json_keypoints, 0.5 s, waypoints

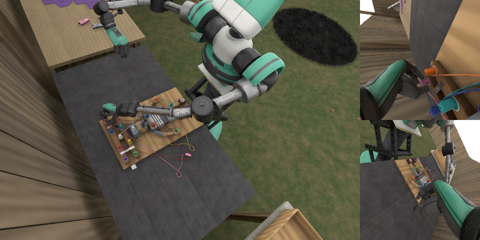R 453 -345 224, 19 8 -98, -39 92 0, 11, tips 22 31 124, 21 63 126, 5 50 120, -9 33 67, -20 34 60. L 680 -125 50, 70 2 -71, -2 100 1, 16, tips 22 -28 125, 21 -62 126, 2 -55 119, -9 -33 67, -20 -34 60. Base. Camera 671 409 928, -34 -33 -88, -83 55 12
{"right": {"points": [430.7, -354.7, 341.5, 459.4, -359.1, 224.1, 447.3, -330.5, 224.1], "thumb": [22.1, 30.8, 124.5], "index": [21.1, 63.3, 125.8], "middle": [4.8, 50.4, 119.9], "ring": [-9.1, 32.6, 66.9], "little": [-19.7, 34.1, 60.1]}, "left": {"points": [595.3, -127.7, 135.0, 679.2, -107.1, 49.9, 680.0, -142.9, 49.5], "thumb": [22.3, -27.5, 125.0], "index": [20.8, -61.5, 126.2], "middle": [2.4, -55.2, 119.4], "ring": [-8.9, -32.9, 66.9], "little": [-19.6, -34.5, 60.2]}, "base": [0.0, 0.0, 0.000]}

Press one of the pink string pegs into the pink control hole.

{"right": {"points": [431.4, -354.8, 341.6, 460.2, -359.3, 224.2, 448.0, -330.4, 224.2], "thumb": [22.0, 30.9, 124.5], "middle": [4.7, 50.2, 120.3], "ring": [-9.4, 32.5, 66.8], "little": [-19.1, 34.2, 60.2]}, "left": {"points": [593.4, -126.0, 145.5, 677.2, -108.0, 60.1, 677.9, -138.7, 59.9], "thumb": [22.2, -27.6, 125.0], "index": [20.7, -59.9, 125.8], "middle": [5.1, -44.4, 115.8], "ring": [-8.8, -32.9, 67.5], "little": [-19.1, -34.5, 60.2]}, "base": [0.2, -0.1, 0.000]}
